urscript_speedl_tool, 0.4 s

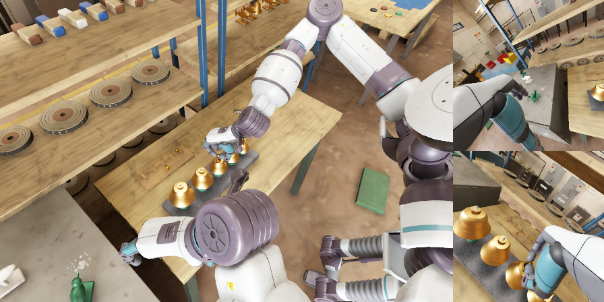R -10 845 669, -1 100 -1, -88 0 47, 0, tips 24 42 132, 27 70 135, 9 54 89. L -90 555 188, 0 100 1, 99 0 -10, 119, tips 21 14 152, 30 -130 154, 6 -130 154. Base. Camera 992, 2 77 64, 100 -3 0

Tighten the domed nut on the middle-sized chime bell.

speedl(in_tool([-0.002, -0.002, -0.001, -0.01, -0.02, 1.90]), a=5) # right
rq_move(254) # right
set_thumb([0.001, 0.001, -0.001]) # right
set_index([0.003, -0.002, 0.000]) # right
set_middle([0.000, 0.000, -0.012]) # right
speedl(in_tool([0.000, 0.000, 0.000, 0.00, 0.00, 0.00]), a=5) # left
rq_move(0) # left
set_thumb([0.000, 0.000, 0.000]) # left
set_index([0.000, 0.000, 0.000]) # left
set_middle([0.000, 0.000, 0.000]) # left
set_base([0.000, 0.000, 0.000])
